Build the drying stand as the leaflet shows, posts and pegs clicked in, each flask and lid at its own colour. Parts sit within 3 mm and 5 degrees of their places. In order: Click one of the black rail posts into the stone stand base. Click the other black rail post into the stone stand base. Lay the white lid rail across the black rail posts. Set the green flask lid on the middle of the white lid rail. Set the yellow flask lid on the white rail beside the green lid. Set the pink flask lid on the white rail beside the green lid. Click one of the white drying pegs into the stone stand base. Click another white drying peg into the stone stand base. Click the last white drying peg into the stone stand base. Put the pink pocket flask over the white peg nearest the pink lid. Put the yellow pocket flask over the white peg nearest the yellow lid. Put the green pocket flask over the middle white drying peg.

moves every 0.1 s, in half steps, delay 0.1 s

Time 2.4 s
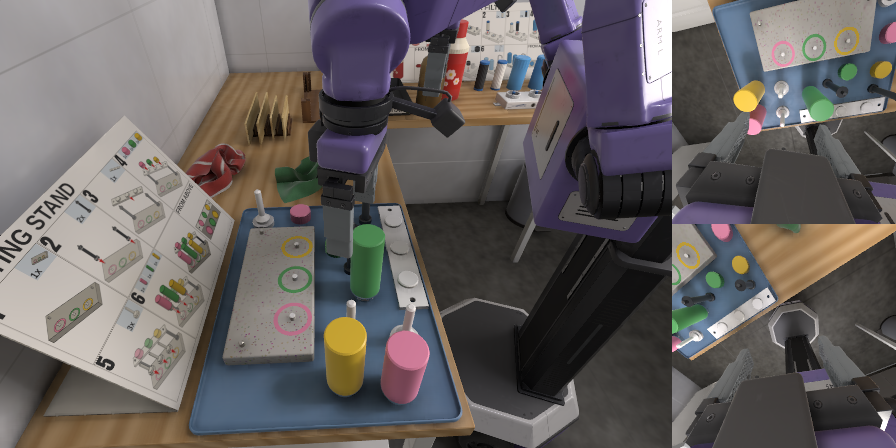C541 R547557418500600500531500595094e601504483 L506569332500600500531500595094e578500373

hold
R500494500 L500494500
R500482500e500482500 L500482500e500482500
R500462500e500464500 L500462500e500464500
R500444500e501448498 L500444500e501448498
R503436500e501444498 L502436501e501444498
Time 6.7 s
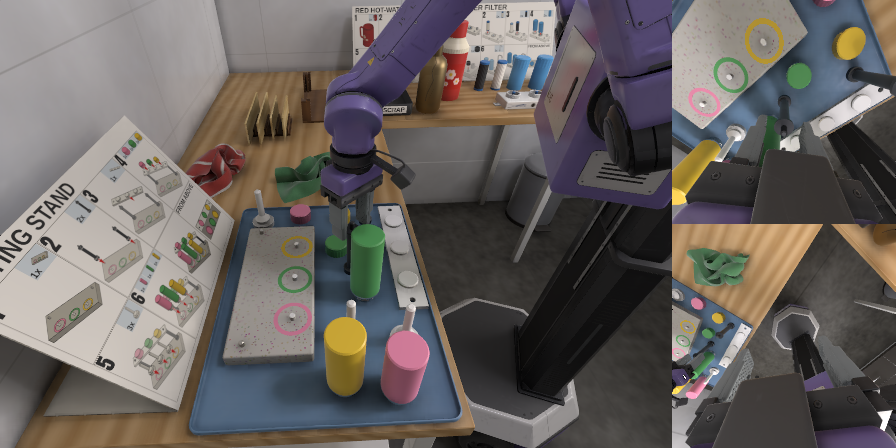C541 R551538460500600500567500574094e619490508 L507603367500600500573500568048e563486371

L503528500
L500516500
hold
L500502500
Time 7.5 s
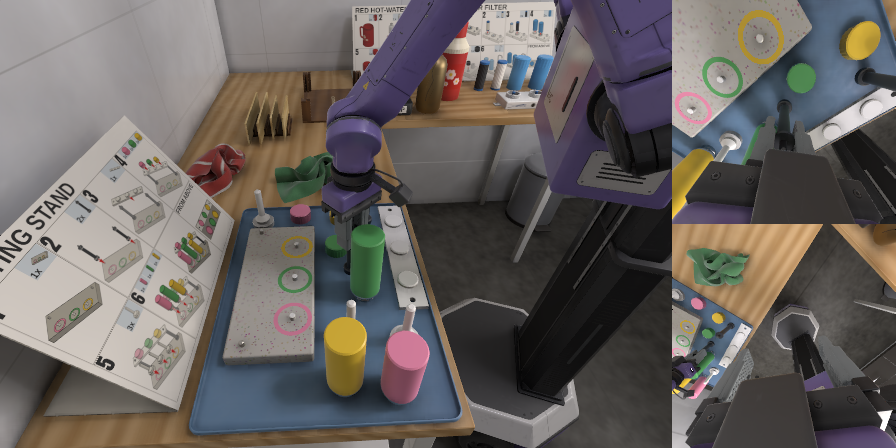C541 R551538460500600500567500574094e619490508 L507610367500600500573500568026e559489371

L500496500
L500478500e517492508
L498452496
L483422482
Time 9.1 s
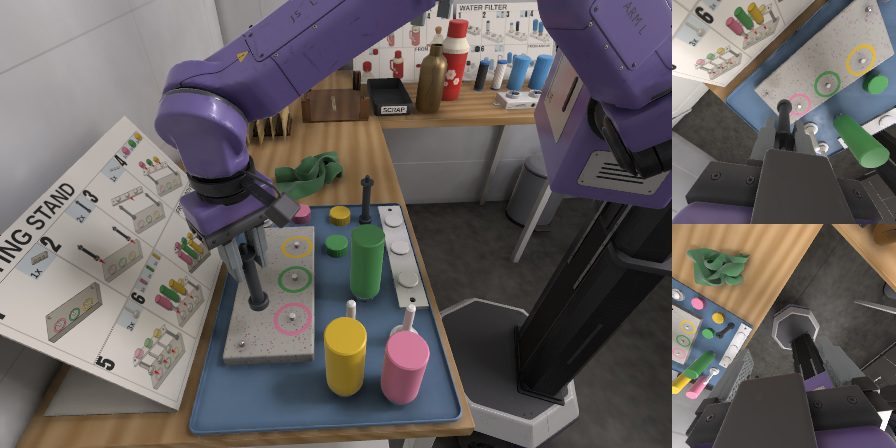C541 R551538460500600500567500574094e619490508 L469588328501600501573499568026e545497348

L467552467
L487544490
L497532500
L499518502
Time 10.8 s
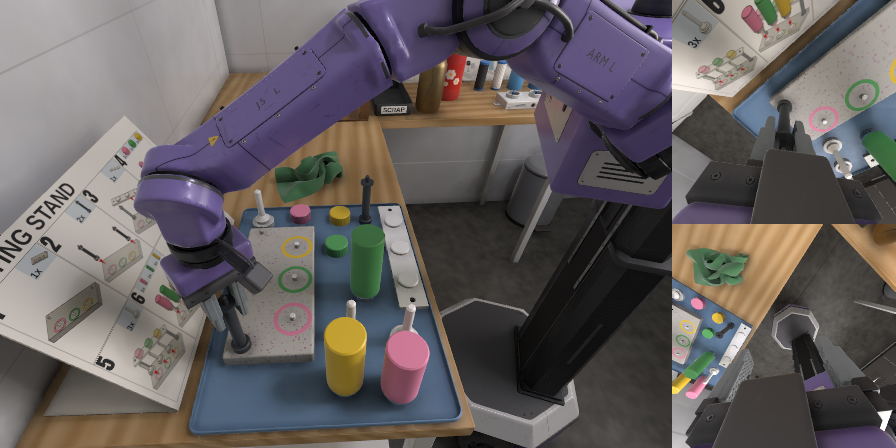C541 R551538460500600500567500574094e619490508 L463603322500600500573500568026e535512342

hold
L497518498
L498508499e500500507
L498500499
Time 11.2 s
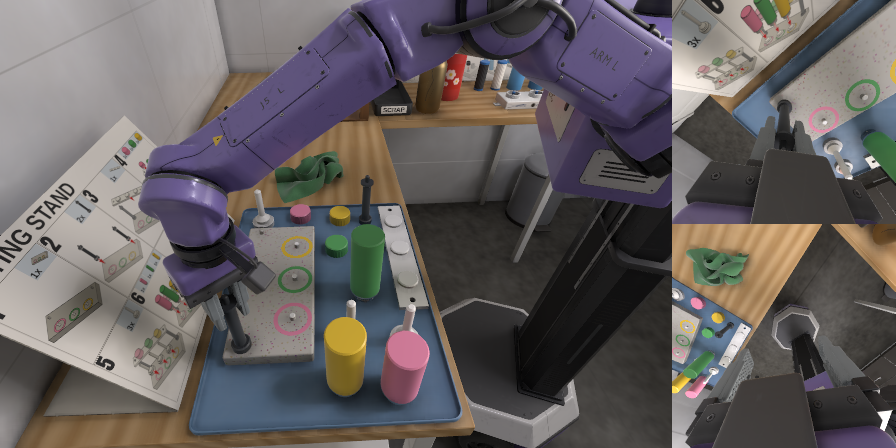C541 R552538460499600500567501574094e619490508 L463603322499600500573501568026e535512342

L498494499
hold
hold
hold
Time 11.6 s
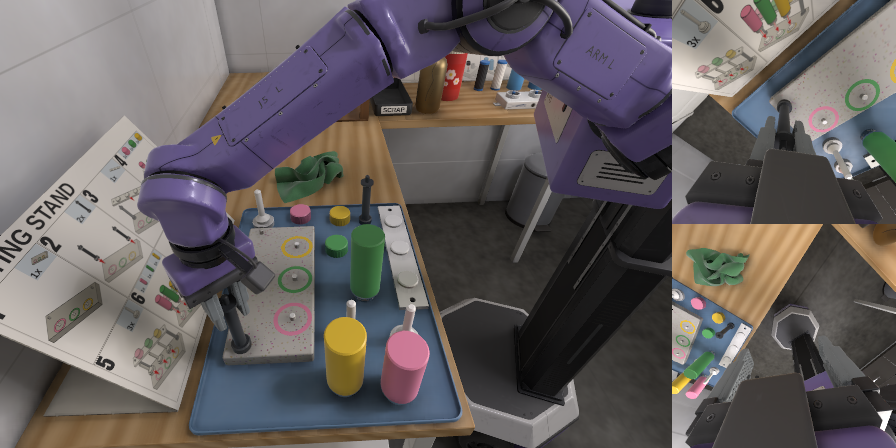C541 R551538460500600500567500574094e619490508 L463603322499600500573501568026e535511344

L497494500501500498514
hold
hold
L501498498
L501496498
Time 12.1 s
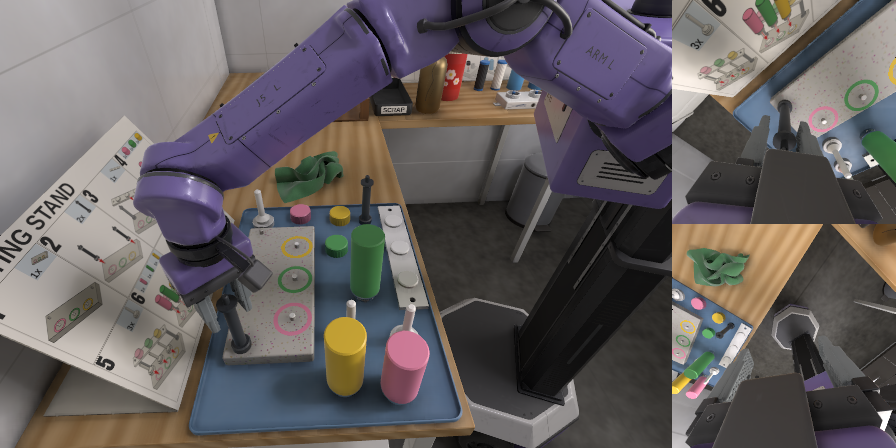C541 R551538460500600500567500574094e619490508 L462602322500600500573500568040e535511343

L500478500
L500454500
L502430504
L508416509
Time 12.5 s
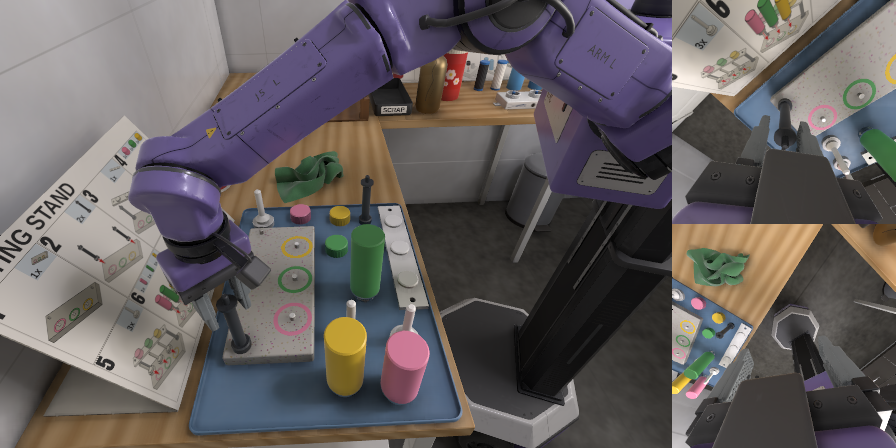C541 R550538460500600500567500574094e619490508 L462600322500600500573500568040e536510343

L523422533
L540436560500500500508
L558458589
L570474606e559436570
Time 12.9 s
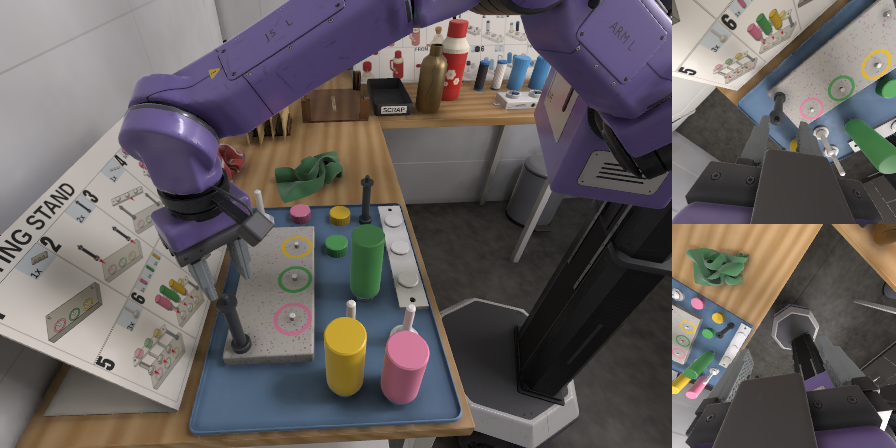C541 R551538460500600500567500574094e619490508 L465587326500600500573500568049e541501345

L576486615
L577494617
L577498617
L577500617
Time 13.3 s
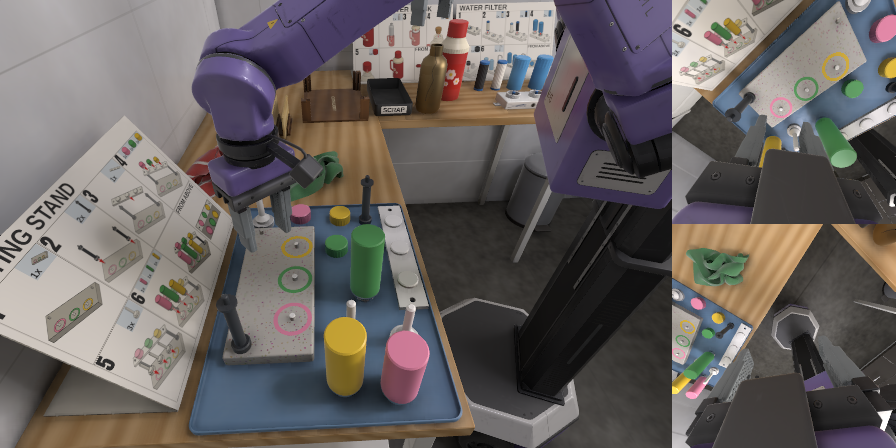C541 R551538460500600500567500574094e619490508 L477583345499600500573501568048e552491357

L579502618
L577502619e565478567
L577502619e566482563
L579502618e560482540
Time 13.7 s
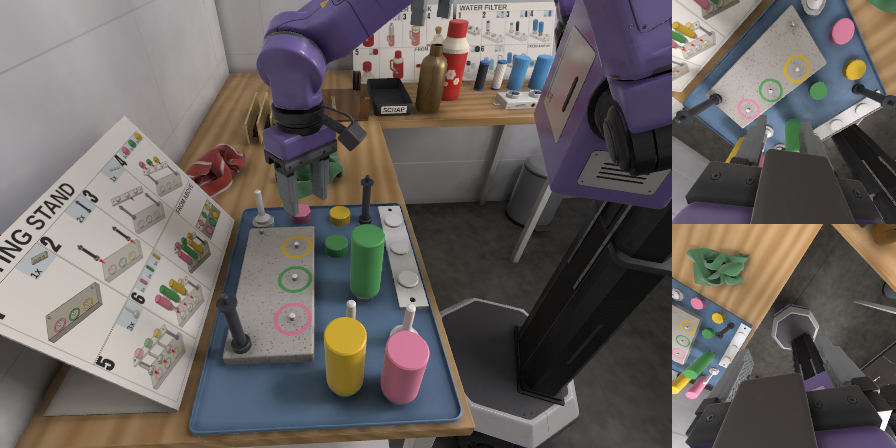C541 R551538460500600500567500574094e619490508 L490583364499600500573501568048e563486368

L579504618e552478512
L579506618e540478490
L577512617501502498500e528484486
L574518614e514490485
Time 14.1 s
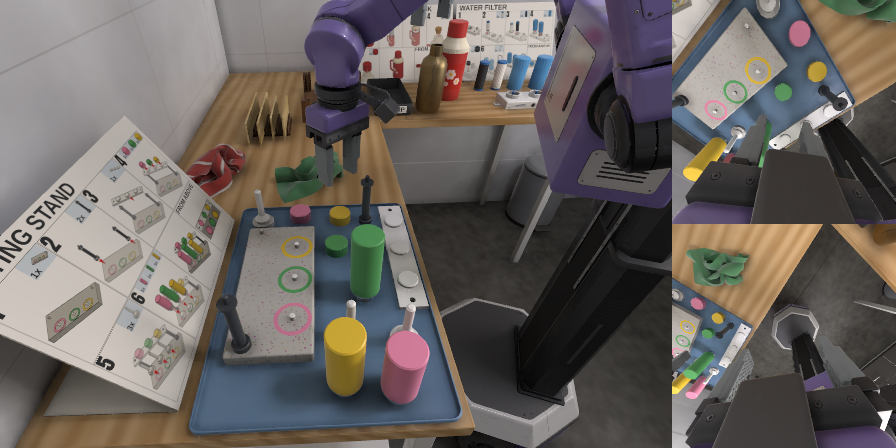C541 R551538460500600500567500574094e619490508 L503584384499600500573501568048e572482373

L565530603e497498490
L553540583e487504500
L534542551e484510508
L516534525e486510509
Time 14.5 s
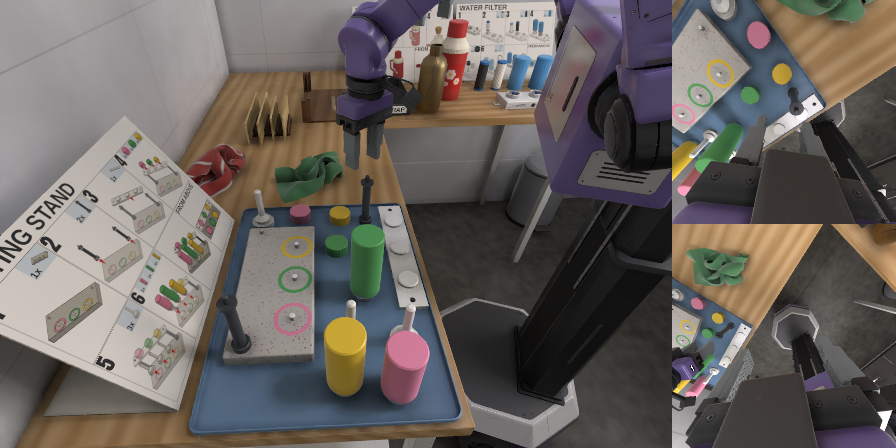C541 R551538460500600500567500574094e619490508 L514588401500600499574501568048e574481372

L505522506
L502510501
hold
hold
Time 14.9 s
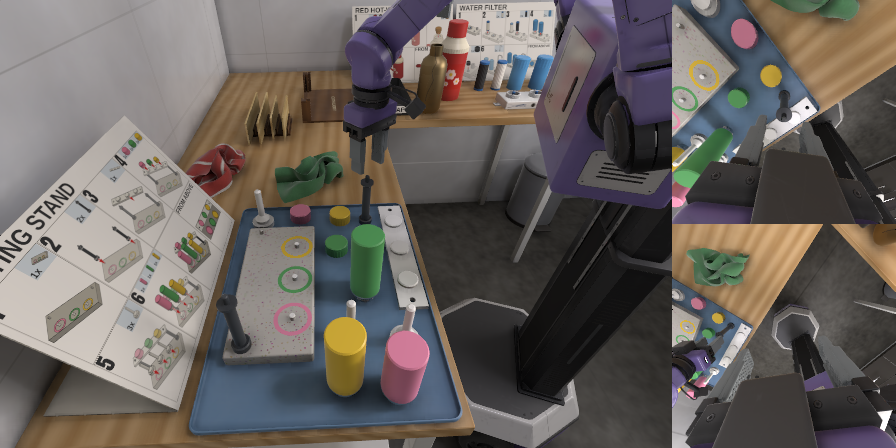C541 R551538460500600500567500574094e619490508 L516593404500600500574500568048e572483373

L502514501
L502532501
L503558500
L501572498
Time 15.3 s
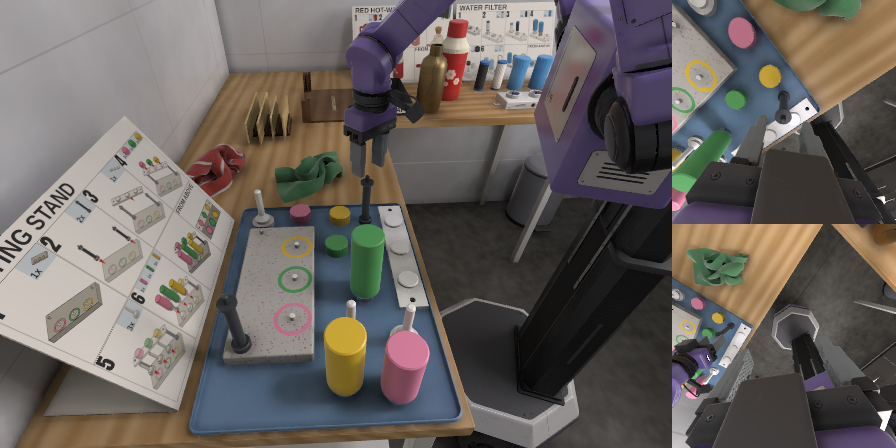C541 R551538460500600500567500574094e619490508 L517595404500600500574500568048e571483373

L501572498
L500560500
L500542500
L500528500
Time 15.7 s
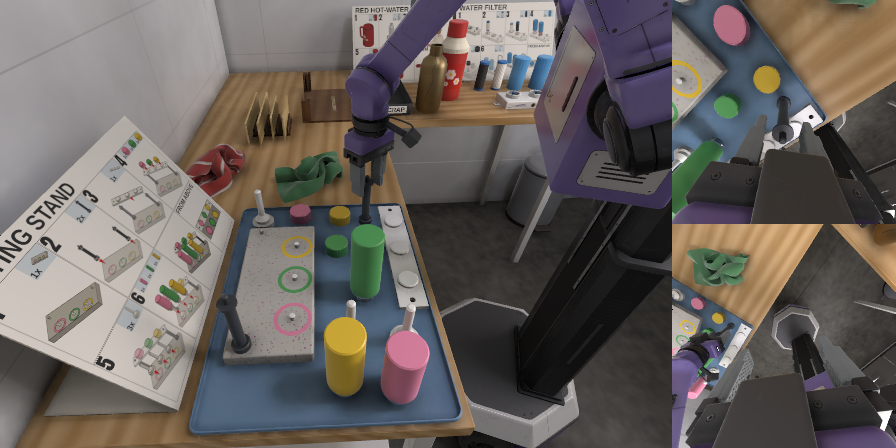C541 R550538460500600500567500574094e619490508 L517607404500600500574500568048e565488377

L500516500
hold
hold
L500500500500500500460
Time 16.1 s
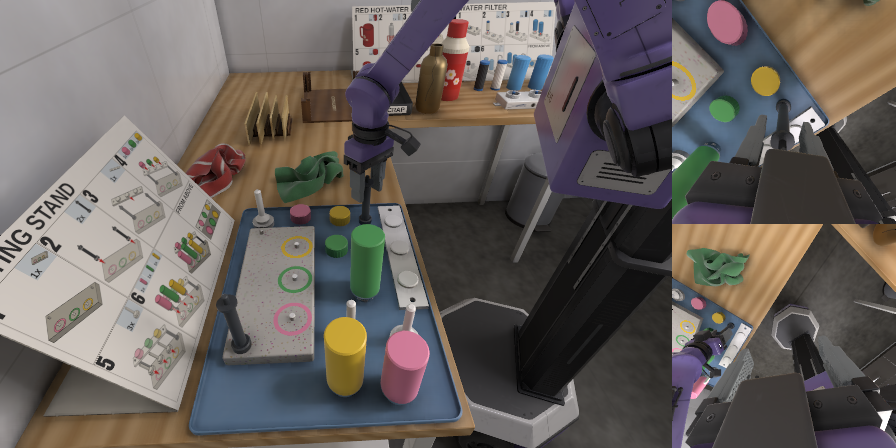C541 R551538460500600500567500574094e619490508 L517610404500600500574500568048e563490378

L500500500500500500460
L500500500500500500460
L500500500500500500474
L500496500
L500480500
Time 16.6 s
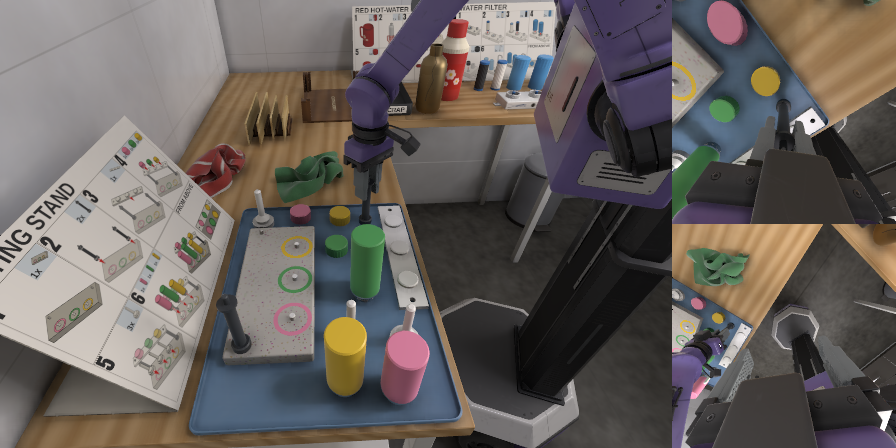C541 R551538460500600500567500574094e619490508 L517610404500600500574500568026e563490378

L496458499
L476434492
L451420485
L421428475
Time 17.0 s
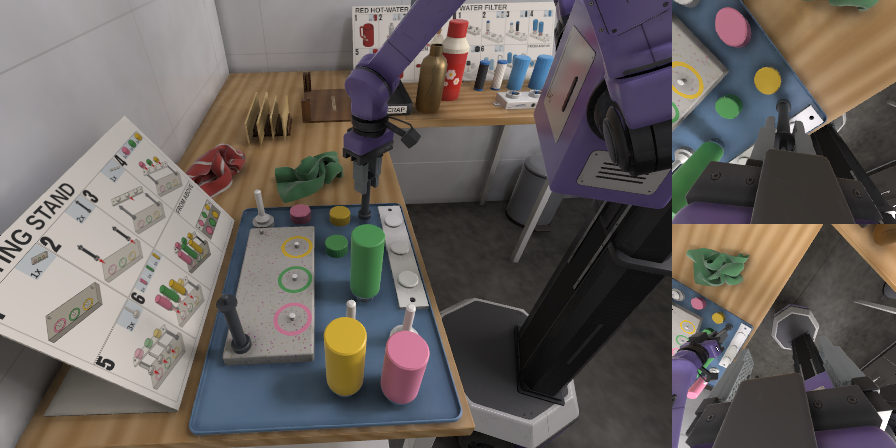C541 R551538460500600500567500574094e619490508 L516604404500600500574500568026e565488376

L396444468
L382464463
L373476461
L373480461
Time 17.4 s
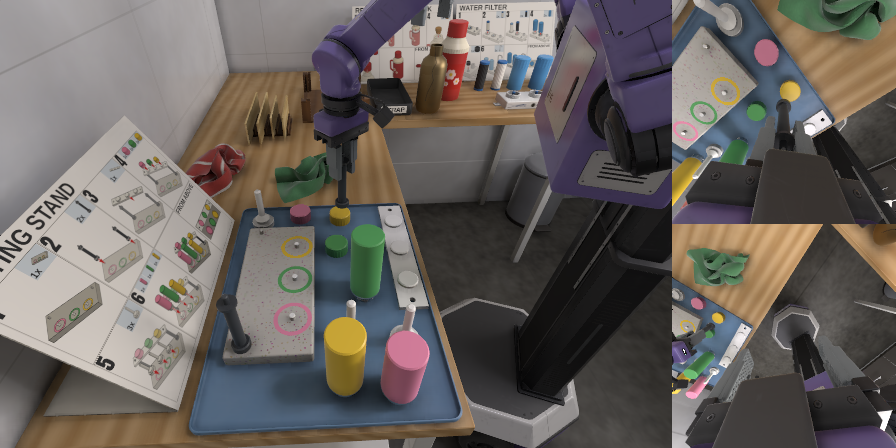C541 R551538460500600500567500574094e619490508 L500594400501600500574499568026e560488370

L373482461
L373484461
L376490461
L384504464
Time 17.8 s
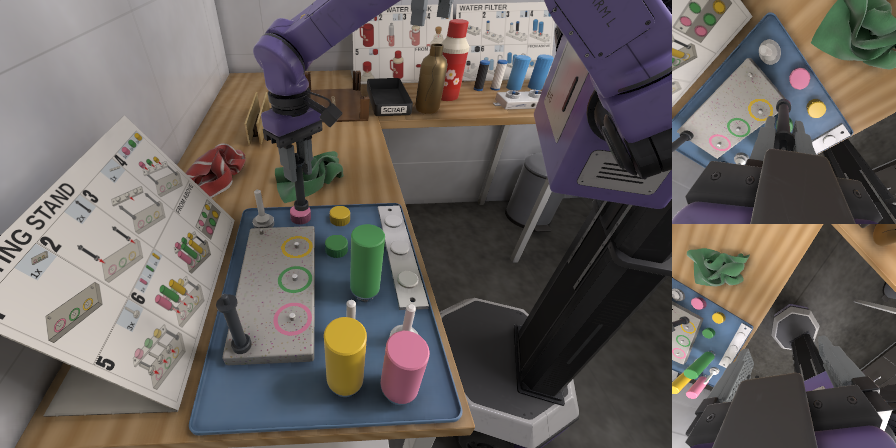C541 R551538460500600500567500574094e619490508 L479590393501600500574499568026e548497367

L400520469
L432534481
L463538489
L487534497
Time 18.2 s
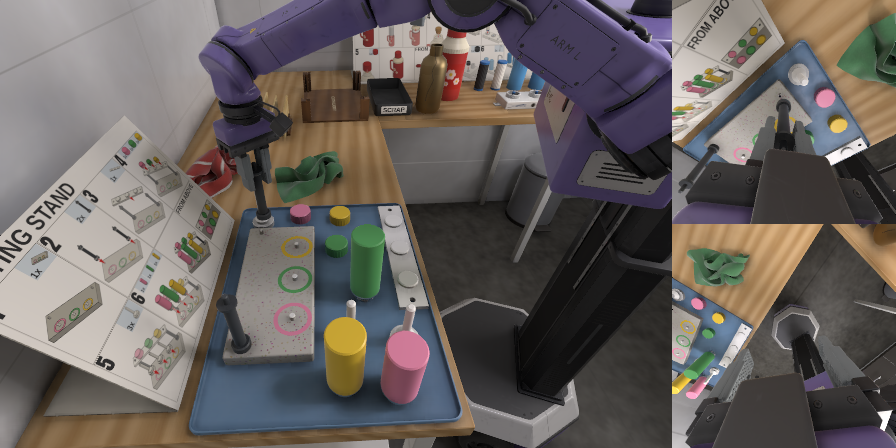C541 R550538460500600500567500574094e619490508 L462592387501600500574499568026e537511364

L499526502
L500516503
L500508503
hold
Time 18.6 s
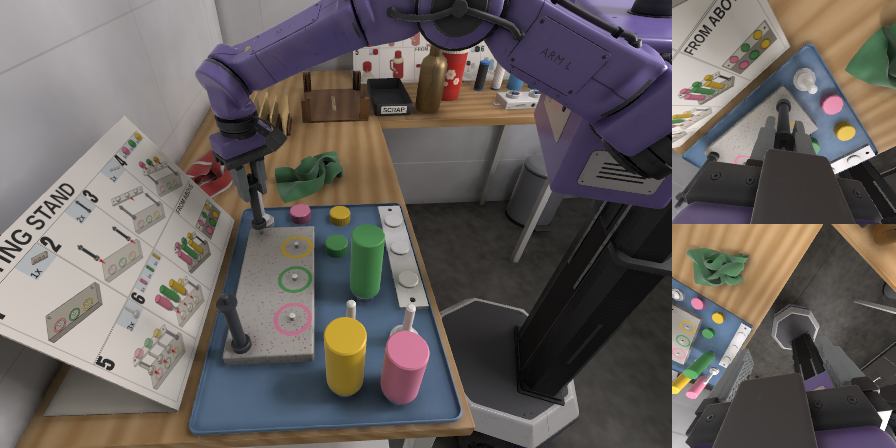C541 R551538460500600500567500574094e619490508 L460597387500600500574500568026e536514365

hold
hold
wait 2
L503502500502500501500
L506506499503500502500
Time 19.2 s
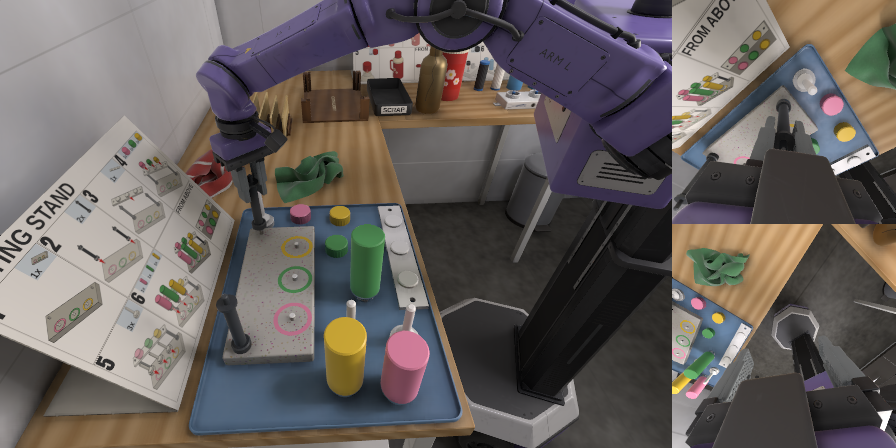C541 R551538460500600500567500574094e619490508 L460598387500600500574500568026e536514365

L507508498
L504510498
L503516500
L500522500
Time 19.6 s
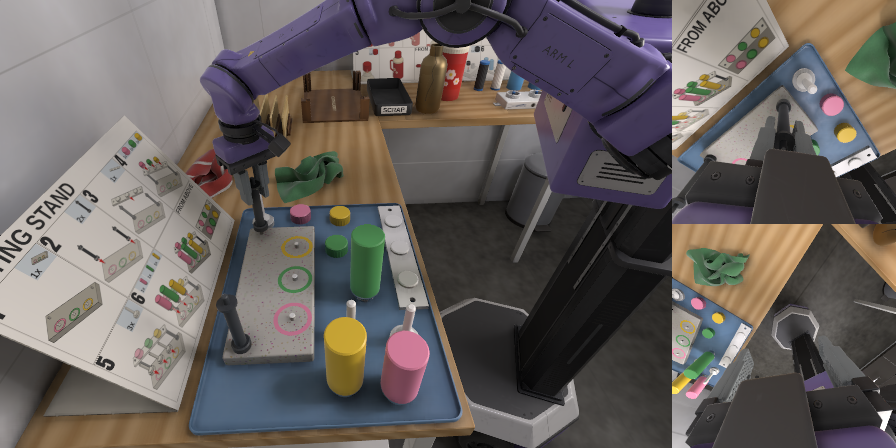C541 R551538460500600500567500574094e619490508 L461599387499600501574500568026e536513364

L499526502
L500528500
L502532501
L502530501
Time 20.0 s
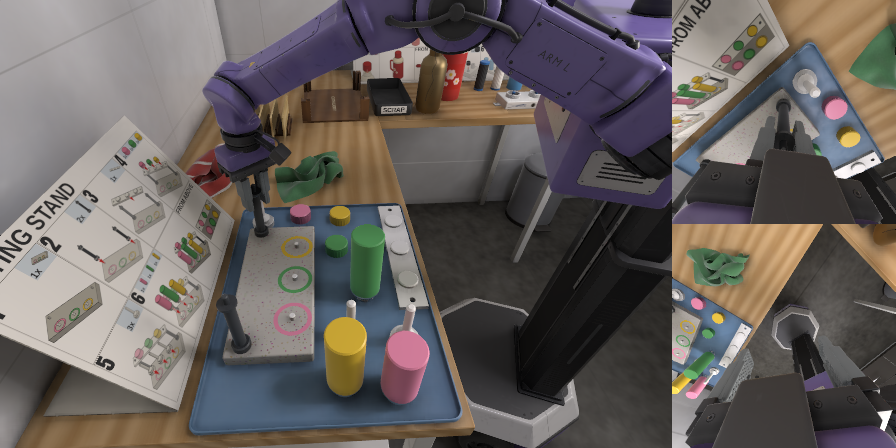C541 R551538460500600500567500574094e619490508 L461603387499600501574500568026e535515365

L501530498500500500500
L503526500
L503518500
L503508500
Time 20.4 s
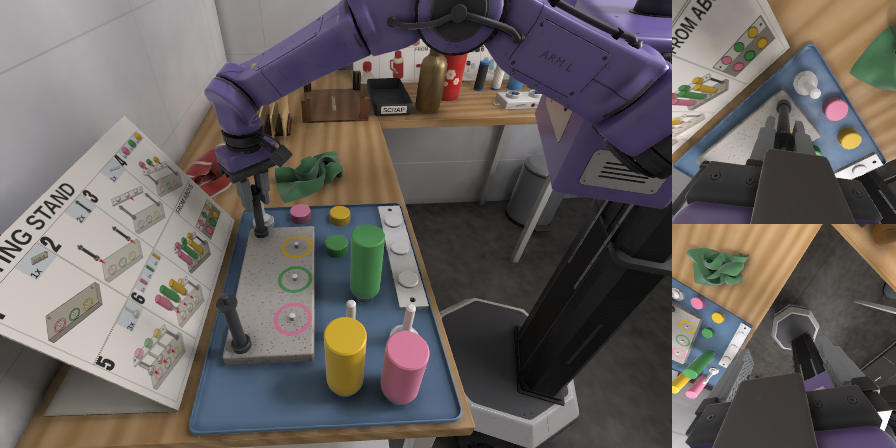C541 R551538460499600500567500574094e619490508 L460603387497600502574501568026e535515365

L503500500
L504494498
hold
L506492499
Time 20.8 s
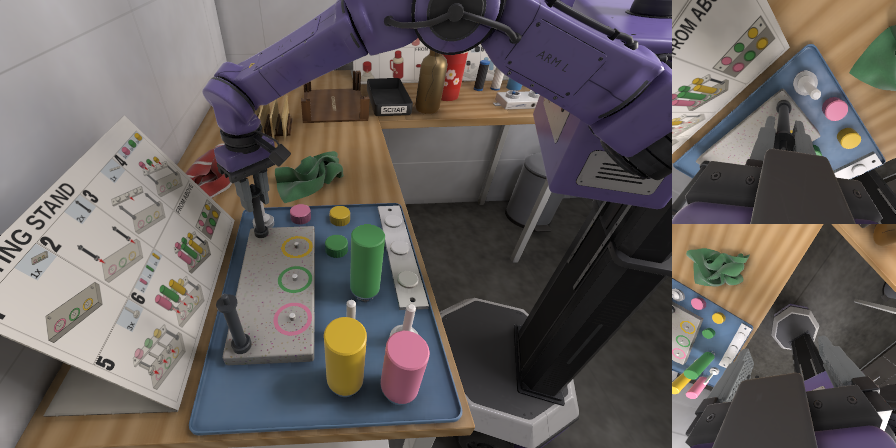C541 R550538460500600500567500574094e619490508 L460603387498600502574500568026e535515365

hold
hold
L506492499500500500514
hold
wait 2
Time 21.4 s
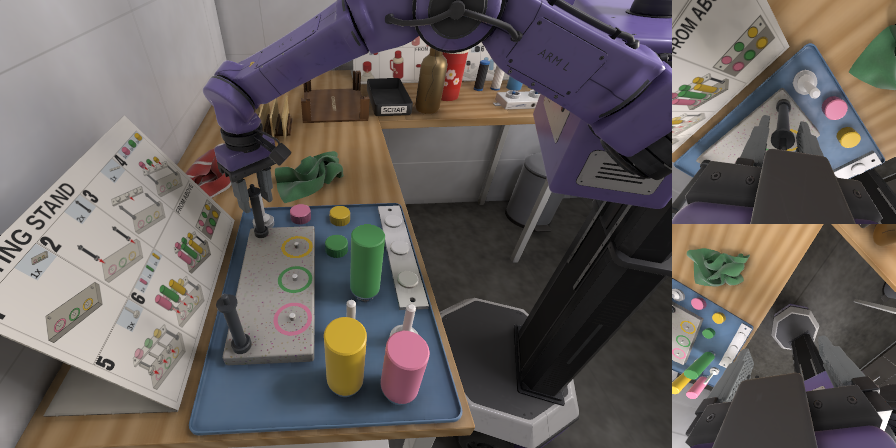C541 R550538460500600500567500574094e619490508 L461603387498600502574500568040e536514365

L498490499
L498470499
L500442500
L504422501
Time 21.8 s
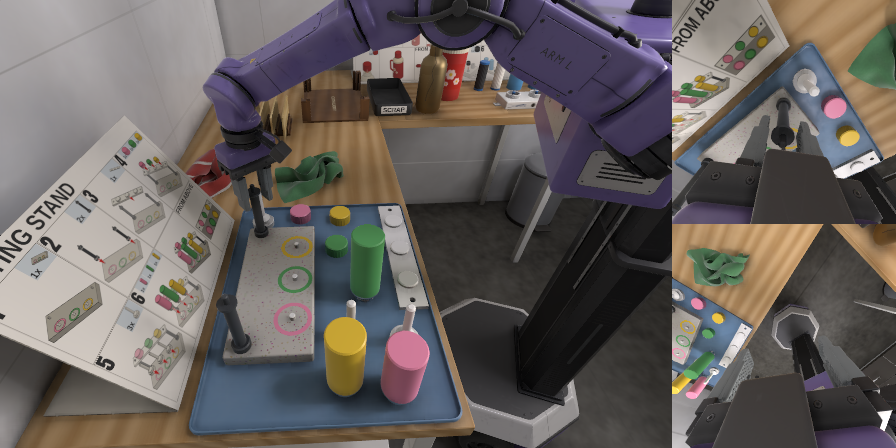C541 R550538460500600500567500574094e619490508 L461601387499600501574500568040e536513364

L523424500500502500500
L552442494500508500500
L586472490498516499519e560416490
L615496487498528499500e570412488
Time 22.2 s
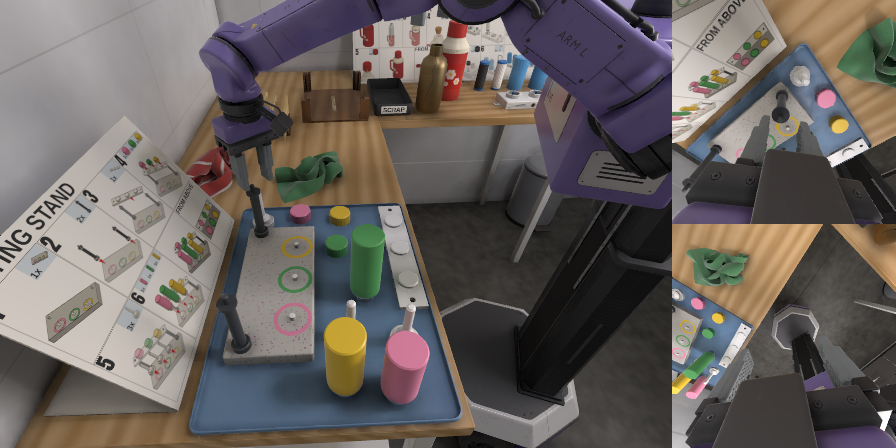C541 R551538460500600500567500574094e619490508 L464589387498600502574500567040e540505363

L631512487498536499500
L638522484500540497500
L638530484500540497500
L638534484498540496500
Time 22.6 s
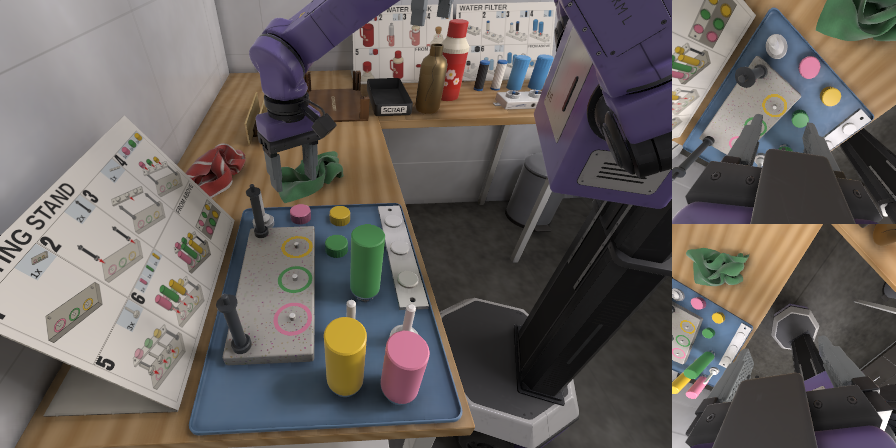C541 R551538460500600500567500574094e619490508 L484589385498600501585501553059e552491360

L637538486497542498500
L637540486497542498500
L634546486498542499500
L631552487498540499500
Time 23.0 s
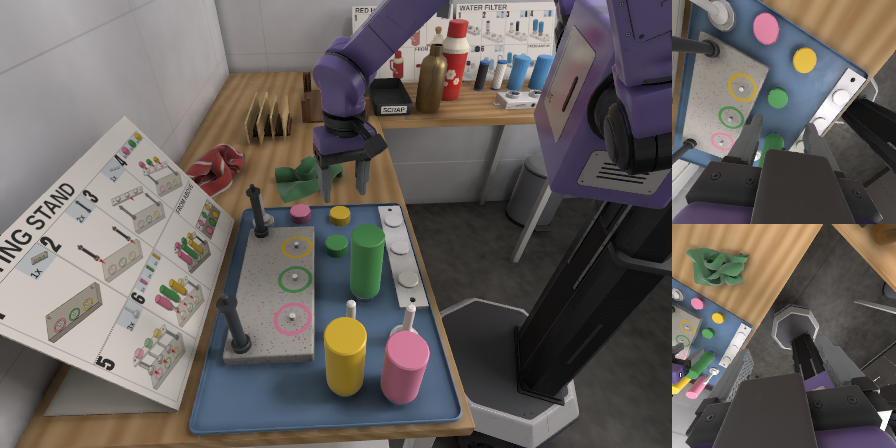C541 R551538460500600500567500574094e619490508 L506595382499600500595501531059e563483356

L618562487498536499500
L602572488498530499500
L574574491500520497500
L546564495
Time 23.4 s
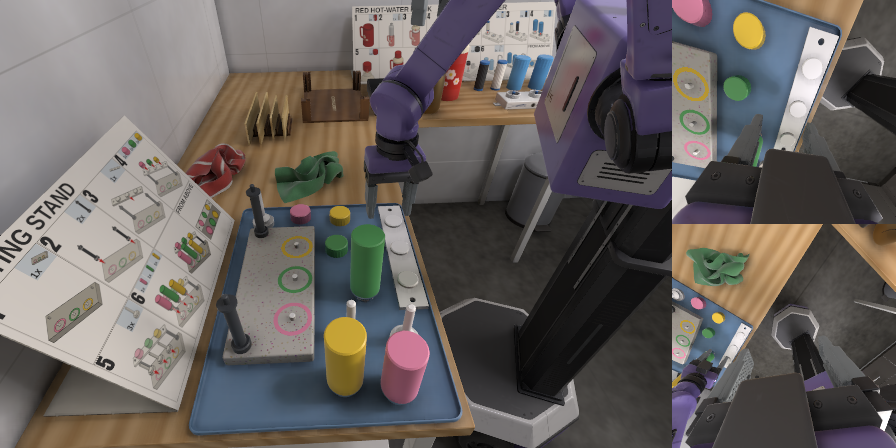C541 R551538460500600500567500574094e619490508 L527605380499600500600501510059e567481356

L520548497501504498500
L506534499
L501524498
L500512500
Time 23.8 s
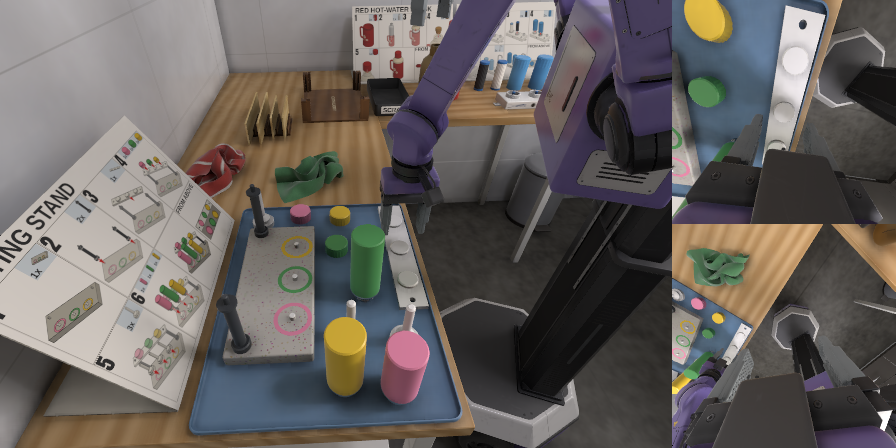C541 R550538460500600500567500574094e619490508 L533615379500600500600500505059e562484359

hold
hold
L500514500
L500530500
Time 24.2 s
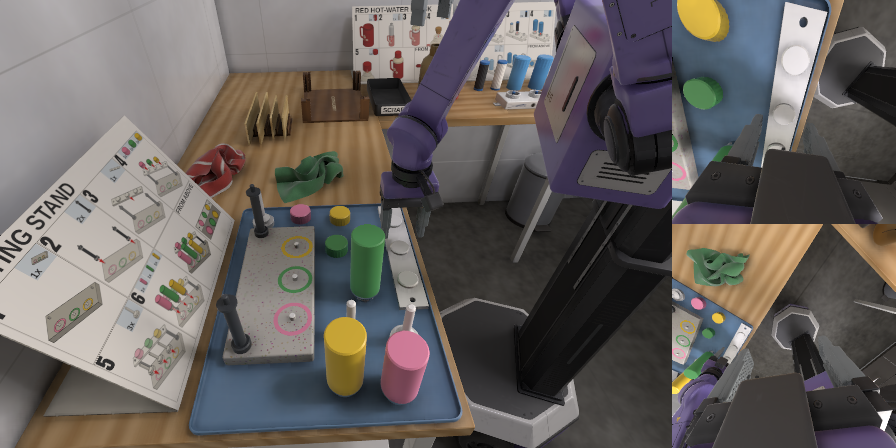C541 R551538460500600500567500574094e619490508 L533616379500600500600500505059e561485360

L500540500
L500540500
L500532500
L501526498
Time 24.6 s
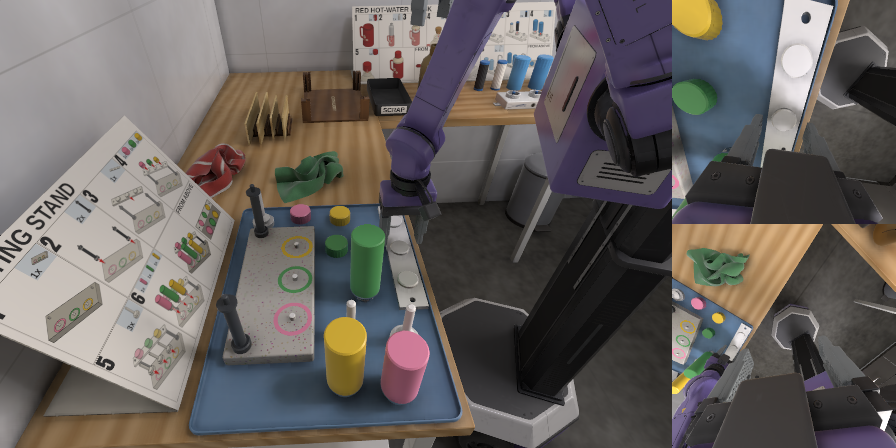C541 R551538460500600500567500574094e619490508 L533622379500600500600500505059e557488363

L500520500
L502520501
hold
hold
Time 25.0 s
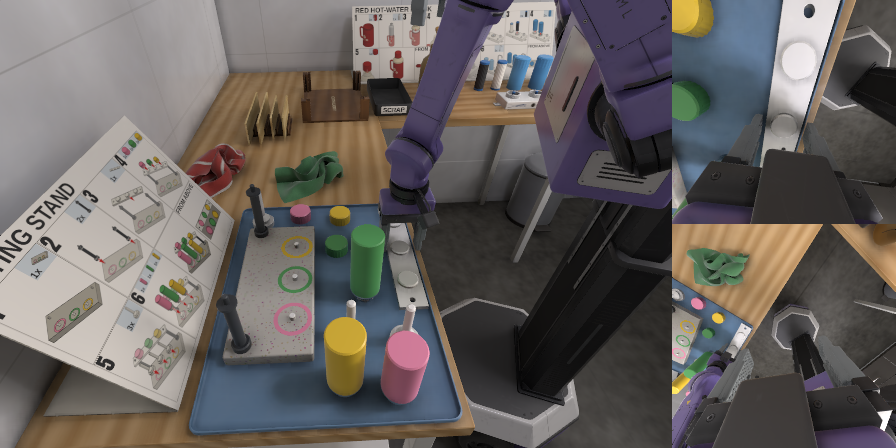C541 R551538460500600500567500574094e619490508 L533626379500600500600500505059e554491365

hold
L501500498500500500460
L501500498500500500460
L500500500500500500461
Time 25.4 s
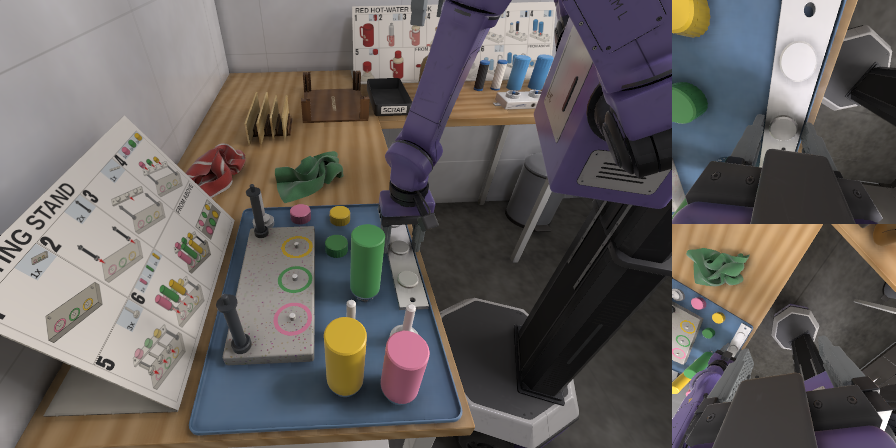C541 R551538460500600500567500574094e619490508 L533627380500600500600500505039e554492366

L500500500
L500496500
L500480500
L500456500
L498420499
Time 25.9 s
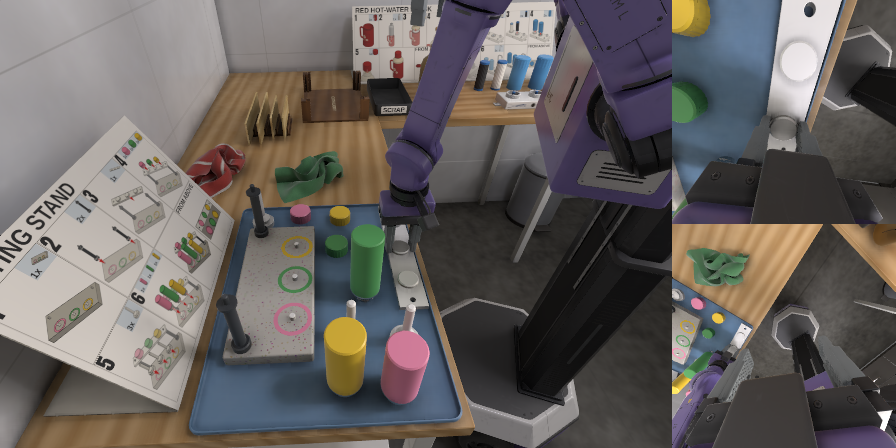C541 R550538460500600500567500574094e619490508 L533626379500600500600500505039e554491365

L498392499
L497374498
L494372498e597446438
L490392497e582462449
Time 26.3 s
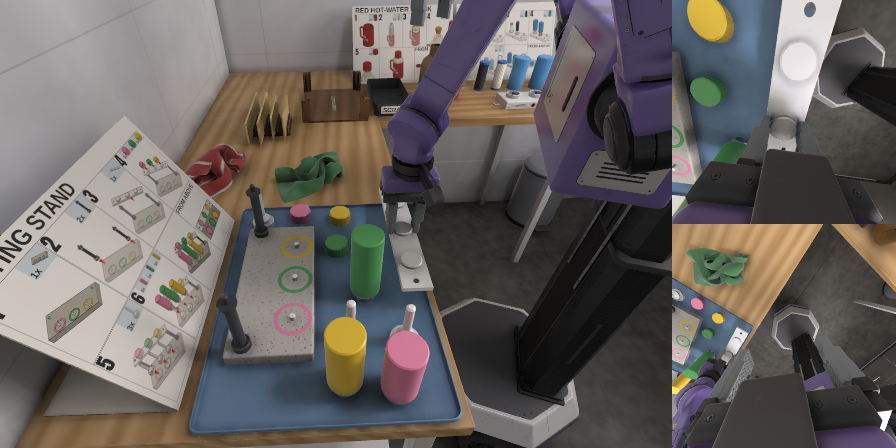C541 R551538460500600500567500574094e619490508 L533611379500600500600500505039e566482357

L490416497e559476462
L494438498500502497500e516498417
L491444498e478522360
L482444494500500500500e462542335
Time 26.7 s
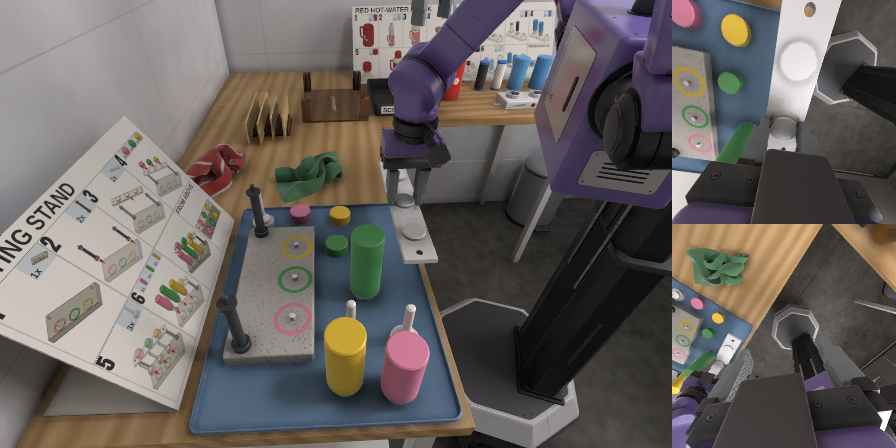C541 R551538460500600500567500574094e619490508 L531595379500600500600500505039e577476348

L464438485e463550357
L444440478e472546398
L422452473e468538440
L402470470e461532472
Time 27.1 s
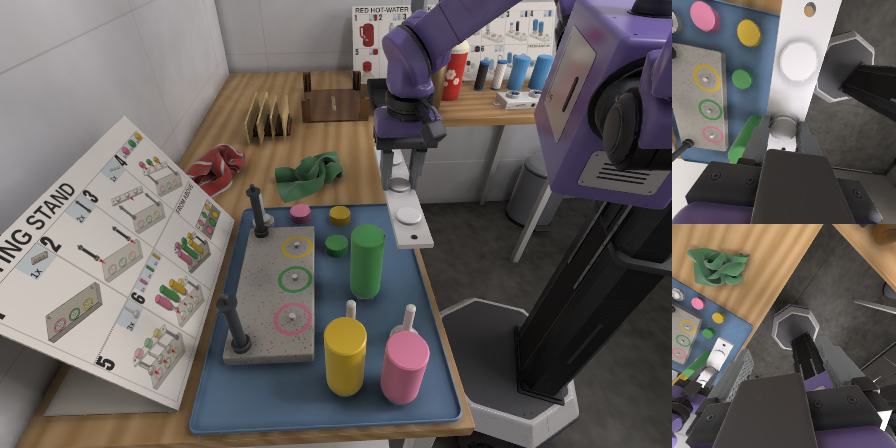C541 R550538460500600500567500574094e619490508 L527585377500600500600500505039e571483323

L385482463e453530492
L376486458e452530501
L372486453e448530506
L374484454e446532512
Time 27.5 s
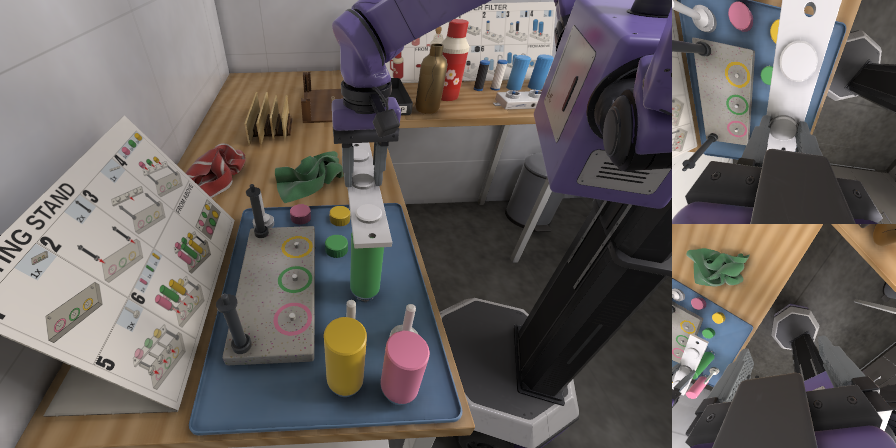C541 R551538460500600500567500574094e619490508 L509580371501600500600499505039e564489319

L373484456e445534516
L373484459e443538522
L373484459e439542527
L375488460
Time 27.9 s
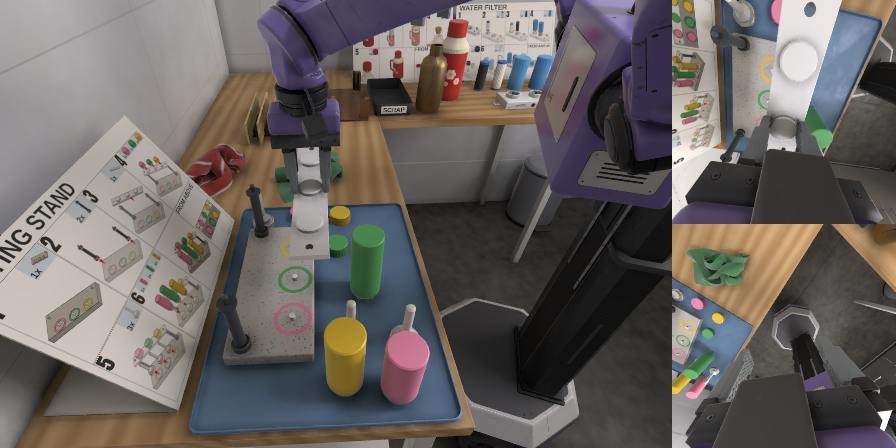C541 R551538460500600500567500574094e619490508 L488578363501600500600499505039e554495322

L382496460
L397508467
L427528477
L456540489
